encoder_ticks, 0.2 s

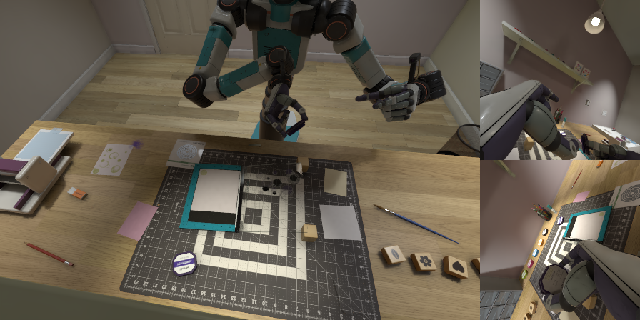R joints 67 9 -70 125 4 -99 172, 504 146 952, 59 79 -17, 64 -59 -50, 32, tips 15 8 123, 15 78 123, 7 33 70, -8 28 65, -17 31 57. L joints -2 41 41 125 112 -49 20, 442 315 1032, 35 -92 -19, -85 -22 -47, 52, tips 15 1 122, 15 -96 121, 6 -36 87, -8 -32 78, -18 -32 70. Torso joints 265. Camera 970 179 1403, -55 -23 -80, -35 94 -3
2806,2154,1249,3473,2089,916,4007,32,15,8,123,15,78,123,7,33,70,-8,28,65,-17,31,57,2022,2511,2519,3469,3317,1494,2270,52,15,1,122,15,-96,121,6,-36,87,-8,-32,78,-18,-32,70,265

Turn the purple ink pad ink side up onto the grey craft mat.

2752,2147,1248,3495,1978,975,4009,17,15,19,121,16,64,122,7,32,71,-8,28,63,-16,31,58,2097,2476,2471,3413,3383,1439,2125,52,15,1,122,16,-96,120,6,-36,87,-8,-32,78,-18,-32,71,266
